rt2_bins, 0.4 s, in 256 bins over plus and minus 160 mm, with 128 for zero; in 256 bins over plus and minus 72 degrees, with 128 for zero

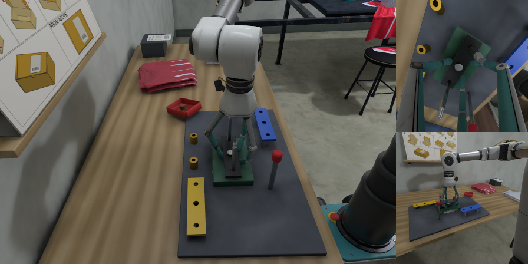R 507 -15 46, 0 1 -100, -100 9 0, 45, tips 0 -34 199, 23 14 198, -22 14 198. Camera 625 473 542, -4 -77 -64, -100 8 -4

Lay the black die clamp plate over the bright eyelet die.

0 128 127 141 128 128 128 179 128 116 130 130 135 129 126 136 129
